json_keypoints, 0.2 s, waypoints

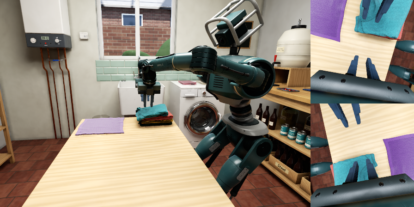R 491 -109 973, 0 33 -95, 100 0 1, 24. L 488 15 975, 1 -26 -97, -100 -1 -1, 24. Base. Camera 598 951 1230, -15 -95 -26, -99 15 1
{"right": {"points": [490.2, -148.1, 1086.3, 468.8, -109.1, 972.7, 512.6, -108.9, 972.9]}, "left": {"points": [486.7, 46.1, 1090.6, 465.9, 15.2, 974.4, 509.7, 15.5, 974.8]}, "base": [0.0, 0.0, 0.000]}

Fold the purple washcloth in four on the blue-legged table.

{"right": {"points": [495.0, -147.5, 1084.2, 471.5, -108.9, 970.9, 515.4, -108.6, 970.4]}, "left": {"points": [491.5, 46.0, 1088.1, 468.9, 14.7, 972.5, 512.0, 14.9, 972.0]}, "base": [67.5, 11.7, 0.000]}
